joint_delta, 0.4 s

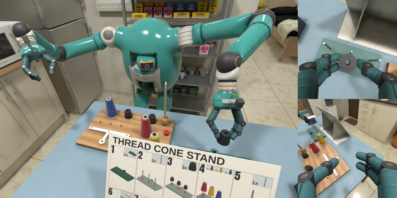R joints 56 70 4 100 102 -77 69, 556 -264 1127, 48 69 -53, 82 -57 0, 34, tips 0 -26 146, 12 25 147, -12 25 147. L joints 133 98 -120 108 -98 57 -32, 548 431 983, 46 14 -87, 30 -95 1, 29, tips 0 25 145, 12 -20 146, -12 -22 147. Torso joints 433. Base. Camera 962 313 1409, -75 -27 -60, -30 95 -4

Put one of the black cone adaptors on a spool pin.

Rt500500500i500500500m500500500 L430521493419508432433485t500492498i500506498m500508498
